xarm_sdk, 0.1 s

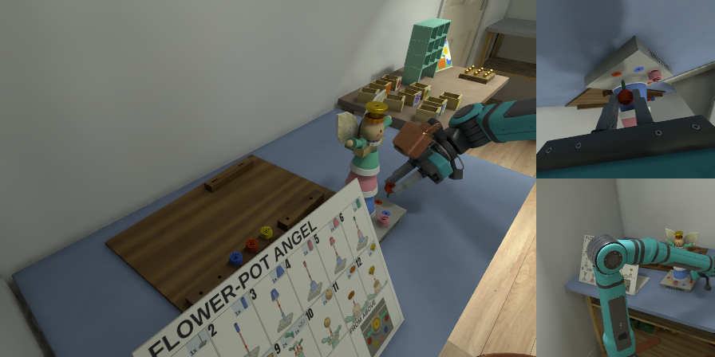R 589 -85 83, 37 67 -64, -87 49 1, 24. Base. Camera 309 607 586, 59 -56 -58, -68 -73 1
arm.set_servo_cartesian([588.6, -84.5, 82.8, 179.2, 50.5, -120.0])
arm.set_gripper_position(187)
base.move(0.0, 0.0, 0.0)

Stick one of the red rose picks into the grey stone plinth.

arm.set_servo_cartesian([603.8, -80.6, 69.4, 179.7, 50.5, -120.2])
arm.set_gripper_position(144)
base.move(0.2, 0.0, 0.0)
